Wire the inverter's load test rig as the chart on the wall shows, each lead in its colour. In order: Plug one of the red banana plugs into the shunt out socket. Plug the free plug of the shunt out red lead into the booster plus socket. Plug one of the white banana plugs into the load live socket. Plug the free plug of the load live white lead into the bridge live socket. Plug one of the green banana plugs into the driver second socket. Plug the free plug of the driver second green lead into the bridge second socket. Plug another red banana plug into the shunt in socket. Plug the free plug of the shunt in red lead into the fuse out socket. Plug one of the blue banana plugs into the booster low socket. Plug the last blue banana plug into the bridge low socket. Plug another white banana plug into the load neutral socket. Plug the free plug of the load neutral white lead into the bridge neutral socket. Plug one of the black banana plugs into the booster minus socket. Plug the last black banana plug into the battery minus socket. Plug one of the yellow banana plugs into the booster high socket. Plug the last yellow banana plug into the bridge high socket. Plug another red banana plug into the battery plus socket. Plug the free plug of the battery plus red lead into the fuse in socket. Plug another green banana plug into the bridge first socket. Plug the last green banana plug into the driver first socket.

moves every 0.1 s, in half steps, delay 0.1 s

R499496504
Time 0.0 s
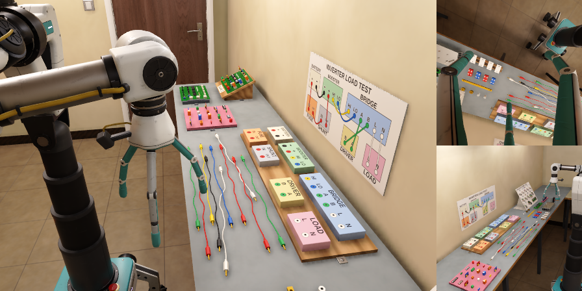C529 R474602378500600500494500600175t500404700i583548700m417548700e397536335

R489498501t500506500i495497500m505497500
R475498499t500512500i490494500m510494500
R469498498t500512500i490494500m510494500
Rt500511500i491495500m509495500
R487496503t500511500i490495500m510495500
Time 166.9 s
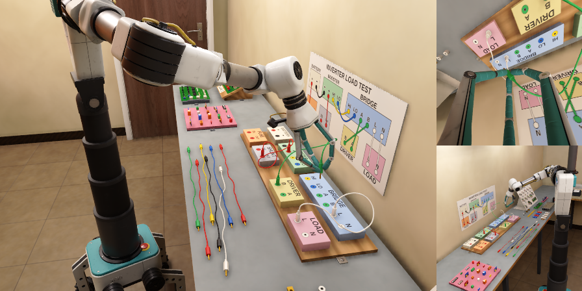C529 R576625450542590494572471563009t500488698i509505698m490505698e473532404

R531546528541556466500m516497494e504532508
R522552524541554466500
R516558518541554466500t500501499
R510568516540554468500
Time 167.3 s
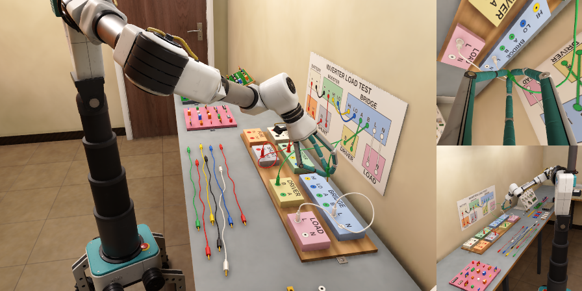C529 R582632454556583497579448531009t500488698i510505698m491506698e473537405

R507576514538550470500
R501580511529538477500t500501500
R501574508518524484500m516496494
R501564506509512492500
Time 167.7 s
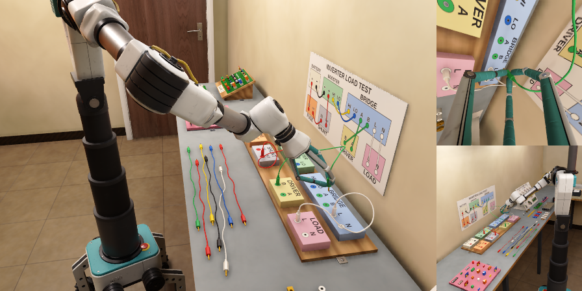C529 R585642456566575497575434502009t500488698i510505698m491505698e472547407

R501550506
R500536503
R499526502
hold
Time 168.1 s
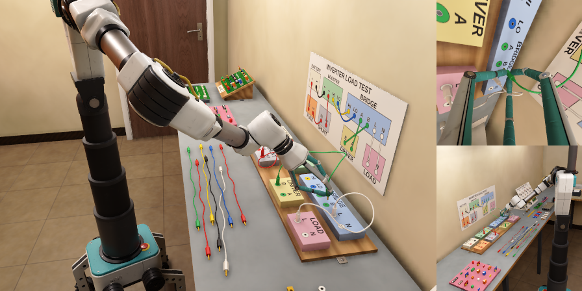C529 R585652456568573496573432496010t500488698i510505698m491505698e472555410

hold
hold
hold
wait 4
R499500502502502507500
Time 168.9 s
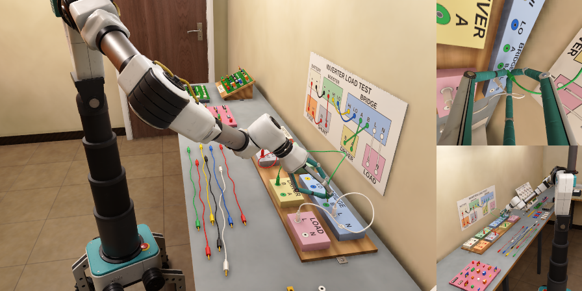C529 R585654456568573496573432496010t500488698i510505698m491505698e472557411

R500502503503504515500i484498494
R500504503503504521500
R500506503505502519500
R500508500i485498495
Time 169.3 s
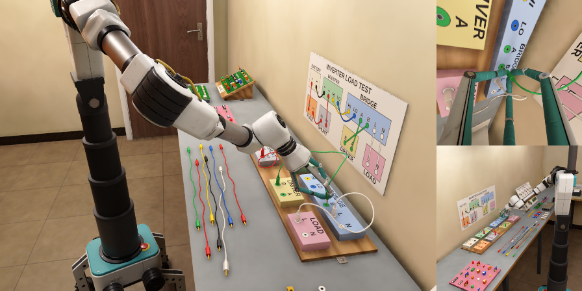C529 R586655457563578496578437493009t500488698i509505698m491505698e473556412

R501508498m515496494
R498506499500500503500
R498504499499500504500m516496494
R500500500500500513500
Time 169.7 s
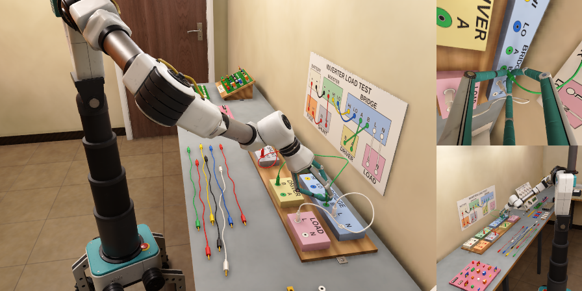C529 R586657456559581497580441493010t500488698i509505698m491505698e475556413

R503498500499500526500
R506496499502502535500
R507494501502500541500
R507494501503500544500
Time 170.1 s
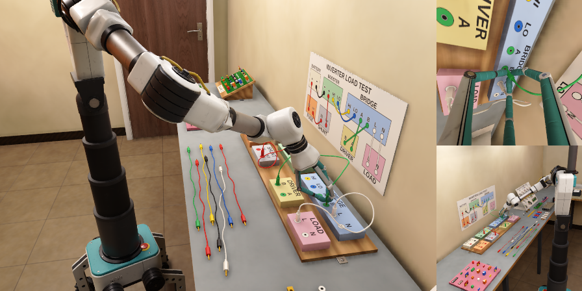C529 R586657456549587497587451492009t500488698i509506698m491505698e478556415

R505494504501500543500i485497494
R501494506502500533500i484496494m516496494
Ri485496494e527500530
Ri486496495
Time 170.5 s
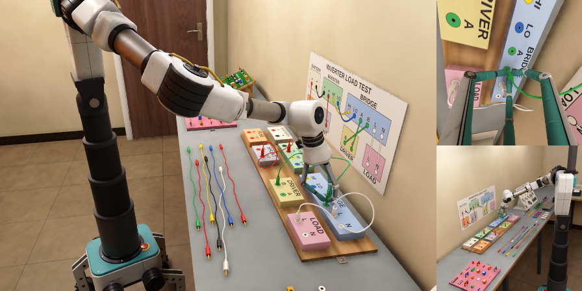C529 R586657456530595498595470492008t500488698i508506698m491505698e484556422

hold
hold
hold
Rm515497495
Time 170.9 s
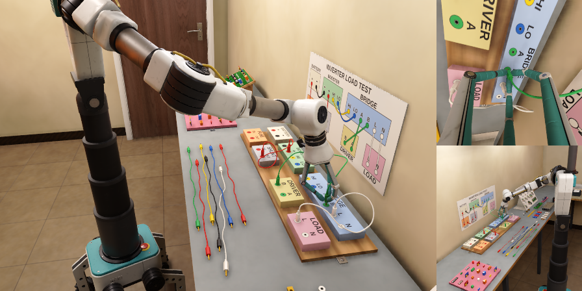C529 R586657456528596498596472492008t500488698i508506698m492505697e486555423

Rt500507498i480492492m521494492
R499498502t500518493i468486484m533488484
R499502502t500523490i462482478m539484478
R499506502i462481478
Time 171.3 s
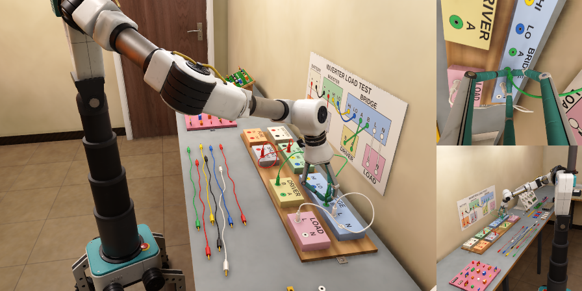C529 R586657456528596498596472492006t500490697i508506697m493505697e486555423

R499512502t500520492m539483478
R497522500
R497528500
R497530500t500519492i461480477
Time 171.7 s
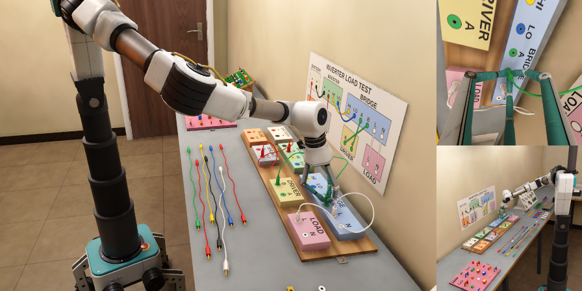C529 R586659456528596498596472492006t500491697i508506697m493506697e486556424

R497528500
R497528500
hold
Rt500523490i466479481m534479481
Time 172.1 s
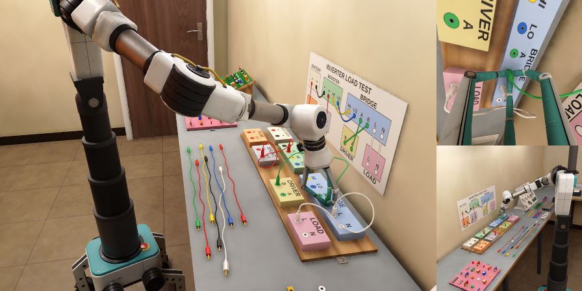C529 R586661456528596498596472492005t500491696i507506697m493506697e486557425

hold
hold
R497510500t500515494i477486489m523486489
R496502502t500504499i494497498m506497498
R497496500t500499500i500501500m500501500
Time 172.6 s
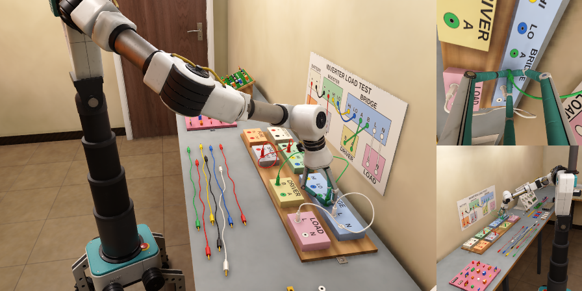C529 R586661456528596498595471492005t500492696i508506697m492505697e486558425

R497494500t500499500i501501500m499501500
Rt500498500i501500500m499500500
R499492502t500498500i501500500m499500500
hold
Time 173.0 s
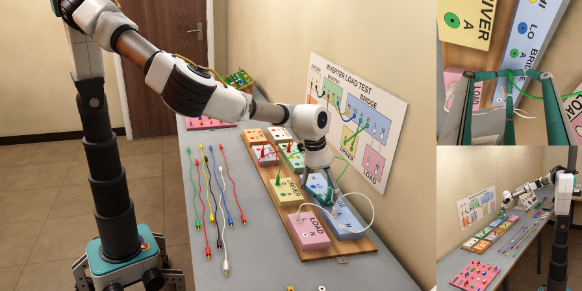C529 R586661456528596498596472492011t500489696i510507698m490507698e486557425

Rt500499500
R496494502
hold
R496492502
R494474501t500501500
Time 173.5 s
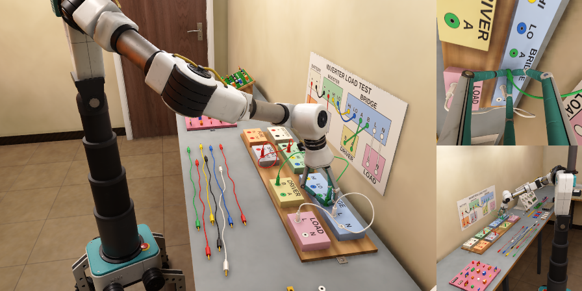C529 R586660456528596498596472492012t500488696i510508698m490507698e486557424

R493450502t500502500
R492414501500498500500
R486386501499492502500
R477362502495480506500t500497501i503501500m497502500
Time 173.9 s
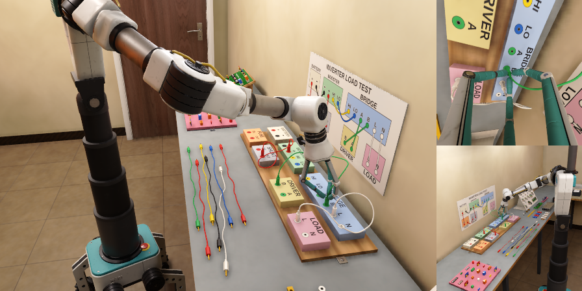C529 R586653456528596498596472492011t500489696i510508698m489507698e485554422

R459358502489464509500t500494502i505502501m495502501
R427390504486448514500t500493502
R397436505482440516500t500495502i503501501m497501501
R378488505482434519500i502500501m498501501
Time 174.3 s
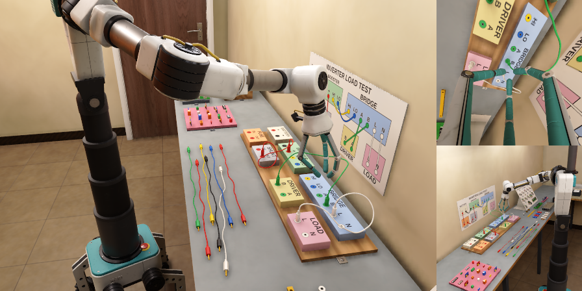C529 R579633457524597498596476512022t500483698i515509699m485509699e483544415

R376524506481432520500
R383542506481432520500t500499501
R391546508481432520500
R400546508479432519500
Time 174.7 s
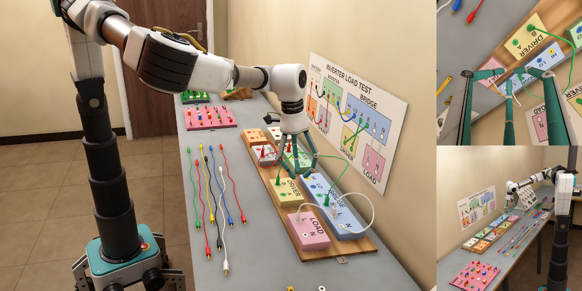C529 R560636457516599495587489547025t500481700i516509699m484510699e478538409

R406542507480432517500
R411544507482432519500
R417542506482434519500
R422542506481434520500
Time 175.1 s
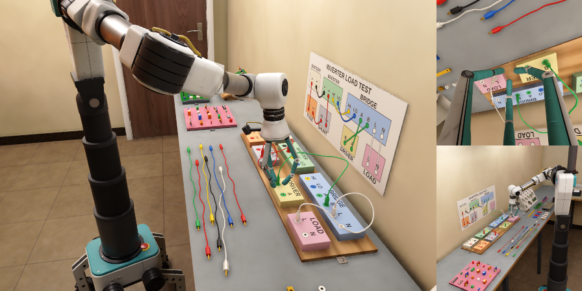C529 R545644458509599489565503576025t500481700i516509699m484510699e476538407

R428540508479432519500
R434538507480432517500e508518512
R438540508480432517500
R442540507480432517500
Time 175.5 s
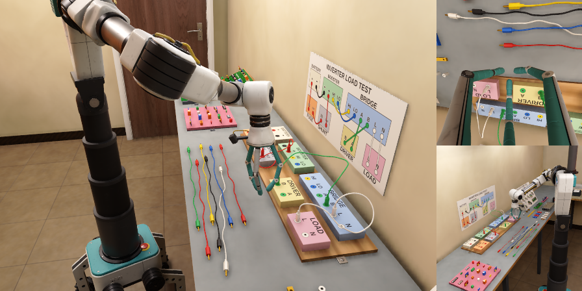C529 R534650458505598481533517593025t500481700i516509699m484510699e476541408

R445542506480434517500
R448544506483440517500
R449544505486452514500
R455540504489468509500
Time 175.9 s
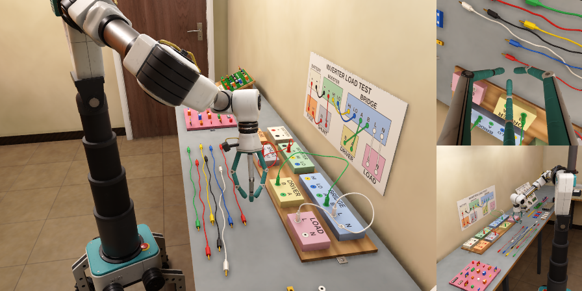C529 R526657458504596472497528596025t500481700i516509699m484510699e478545411

R462534502493482505500
R472524503
R480518502
R487510503
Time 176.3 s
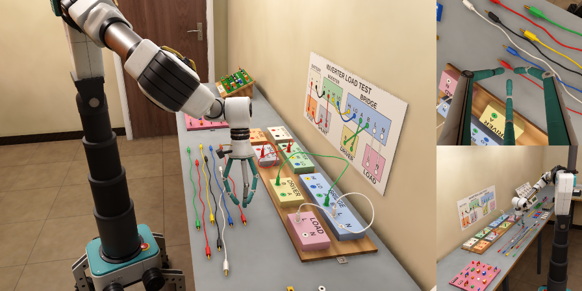C529 R521663458504595469486531594025t500481700i516509699m484510699e478548412

hold
R494500501
hold
hold
Rt500504499i497498499m503498499
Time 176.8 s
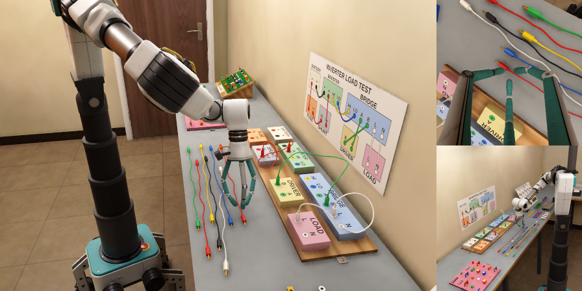C529 R520664459504595469486531594025t500481700i516509699m484510699e477549412

Rt500509497i491495497m509495497
Rt500504499i497498499m503498499
Rt500498501i502501501m498501501
Ri505503502
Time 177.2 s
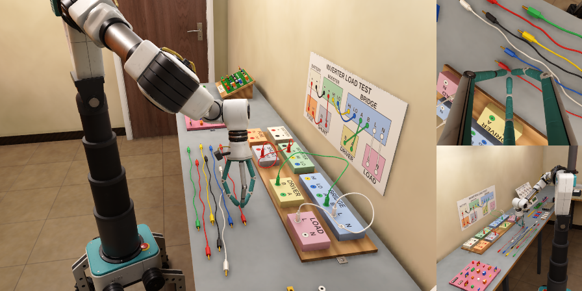C529 R520664459504595469486531594013t500487698i511506698m489506698e477549412

hold
hold
R499502492
R500508484
R502516473501500498500
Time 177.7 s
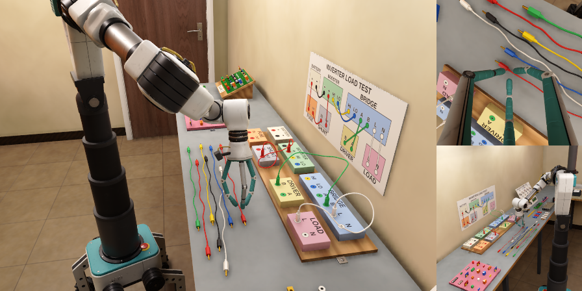C529 R520664458504595469486531594022t500483700i515509699m485509699e477549412

R503522471
R503524474
R501522480
R499520489
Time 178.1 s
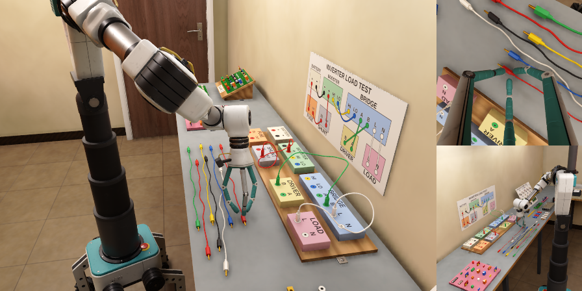C529 R521668454505595470486530594022t500483700i515509699m485509699e476548411

R498516496
R497514500
R498510499
R498508493
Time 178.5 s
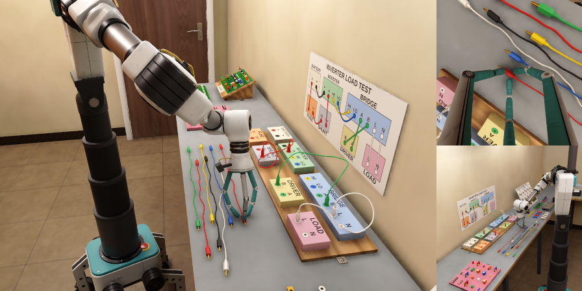C529 R521670453505595470486531594022t500483700i515509699m485509699e476549411

R499508486
R499508486t500499500
R499506489
hold
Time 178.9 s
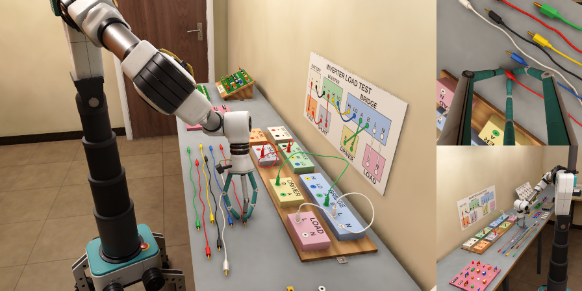C529 R521671451505595469486531594021t500483699i515508699m485509699e476549411

hold
Rt500498501
Rt500498502
R497504497497500500500t500497501i498499500m501499500
R496506499486500498500i496498500m503498500
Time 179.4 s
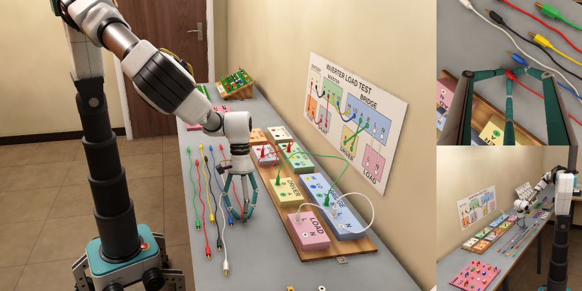C529 R521671451505595470486531594021t500484699i515509699m485509699e476549411

R497510500474500497500m504498500
R497510500465500495500t500499500i496498500m503498500
R497510500463500495500i497499501m503499501
R497508497470500496500t500505499i496499499m504499499
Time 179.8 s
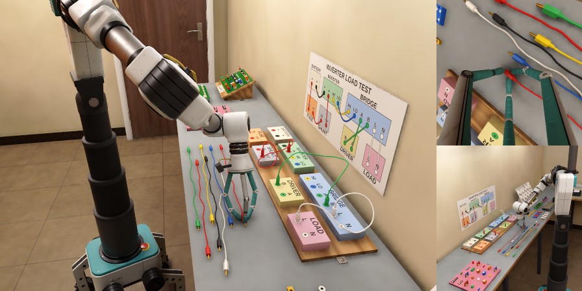C529 R521671451506592461486540591017t500481699i512505699m488506699e477554414

Rt500512496i487494495m513494495
R497506495t500519493i478490490m522490490
Rt500517493i476489489m524489489
R496498499t500515495
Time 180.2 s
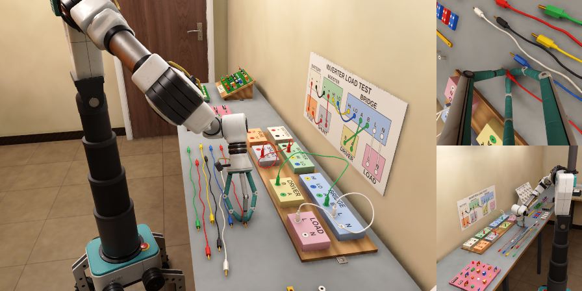C529 R521672450508586449487551585010t500486697i510503698m490504697e479559419

R496492499
R496482499
R496470499
R497458500
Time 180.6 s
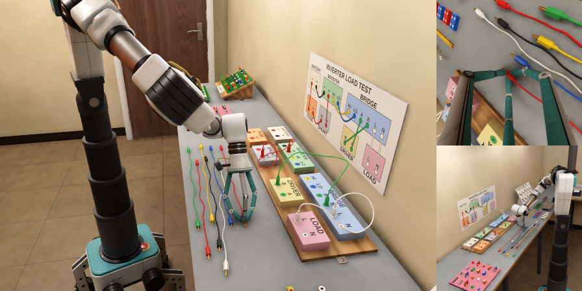C529 R521671449507586449487551585009t500487697i509503698m491504697e479559419

R499452502
R499460502
hold
hold
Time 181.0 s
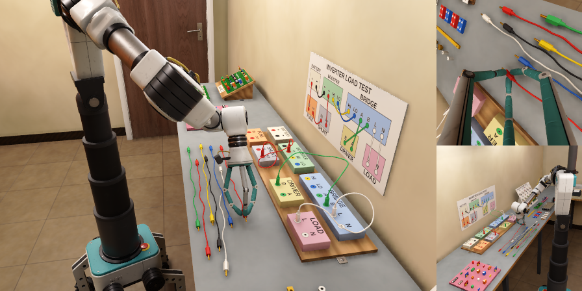C529 R521665449508586449487551585009t500487697i509504698m491504697e479556417

hold
hold
R499474507501502498500t500513496i479491491m521491491
R500446516504504498500t500510497i481493493m518493493
R502406525511510493500t500508498i483494494m516494494
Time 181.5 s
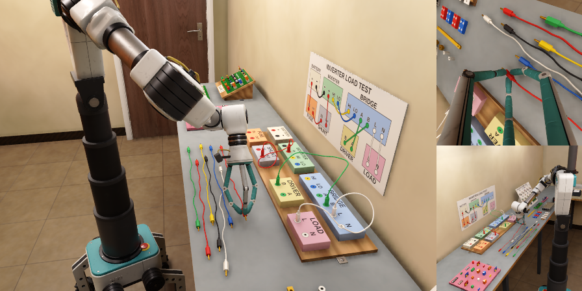C529 R521664449508586449487551585009t500487697i509504698m491504697e479555416

R503378534519518490500t500505499i484495495m515495495
R507364550530528483500t500504499i485496494m514496495
R510364566539538478500t500503499i485496495
R515386591546544473500i485496494
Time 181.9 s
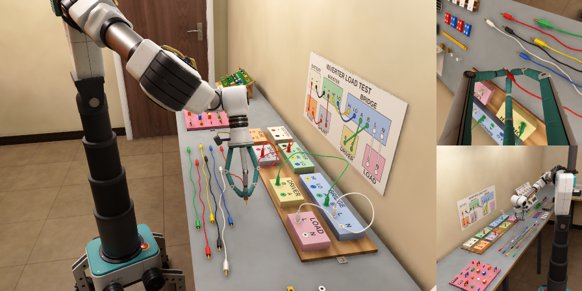C529 R522648454508589456496544590009t500488697i509504698m490504698e478547412

R519410612550546471500
R520442629550546471500t500503499e506482499
R522464639550546471500m515497495
R523480644551548470500i486497495
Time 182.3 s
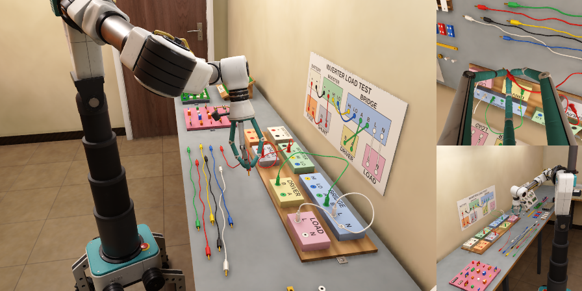C529 R525634468513596474520523595009t500488697i509504698m490504698e477539409

R525488645551548470500t500502500
R522492646553548471500
R520492647553546471500
R520494647553546471500i485497494
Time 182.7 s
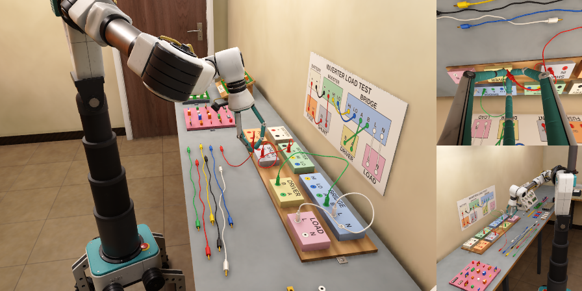C529 R530631492525597495545493589009t500487698i509504698m490505698e480545413

R521494650551546470500m515497495
R521496650551548470500
R521500650551548470500
R519522646551546470500e492618582
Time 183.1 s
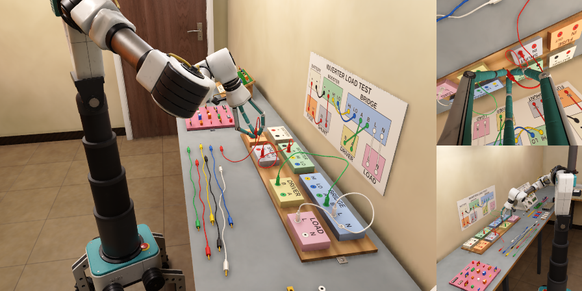C529 R535630516540591513562463569010t500487698i509504698m490505698e482557421

R518544638548544470500i485498495e478624589
R511572611540536474500e469612578
R507588582529526480500
R503588549519516487500t500501500m515497495
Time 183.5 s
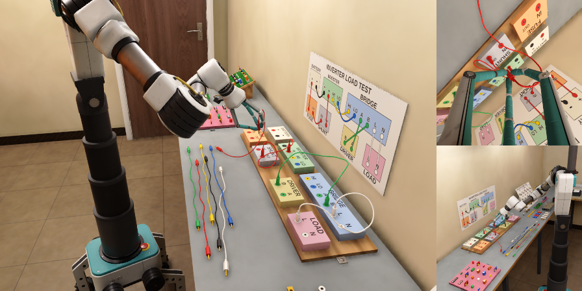C529 R540633539558578523568438540010t500488698i509505698m490505698e481577435

R500580528
R498564514
R498552509m516497494
R499536504
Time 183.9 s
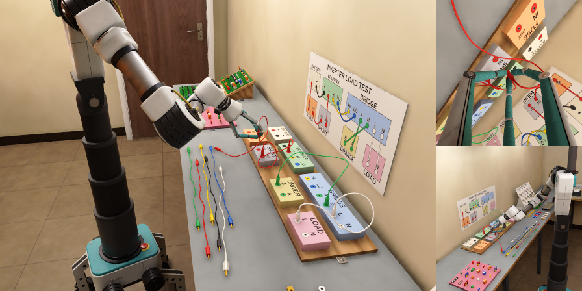C529 R542648547565572525567430526010t500487698i509505698m490505698e476586442

R497526503
R497514503m515498495
hold
hold
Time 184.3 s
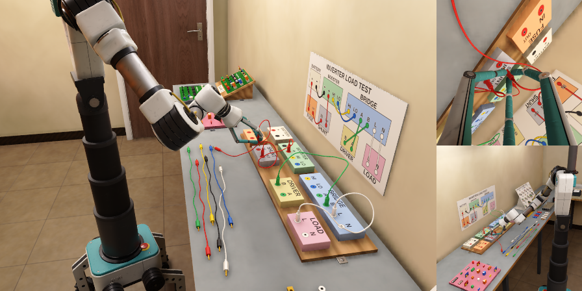C529 R542653548566571525566430526010t500487698i509505698m490505698e474588443

Rm516497494
R497498500
hold
Rm515498495
hold
Rt500500499
hold
